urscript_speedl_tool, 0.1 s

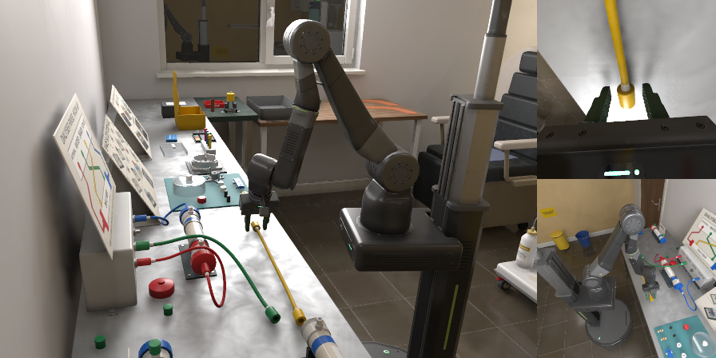R -21 646 1287, -8 94 32, -97 0 -24, 44. Base. Camera 663, 1 36 93, 100 -3 0

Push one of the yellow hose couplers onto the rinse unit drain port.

speedl(in_tool([0.000, 0.000, 0.000, -0.02, 0.00, 0.01]), a=5)
rq_move(245)
set_base([0.000, 0.000, 0.00])
